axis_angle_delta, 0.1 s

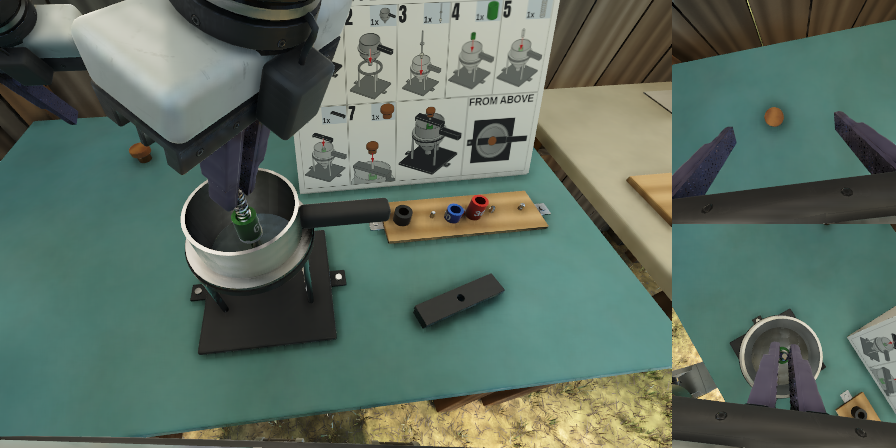R 339 100 197, 21 33 -92, 86 -51 1, 12. L 570 361 122, 42 4 -90, 9 -100 0, 128. Base. Camera 145 2 396, 61 2 -79, 3 -100 0

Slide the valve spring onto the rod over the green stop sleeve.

right position: 0.0 0.0 -1.4; gripper: 0.0
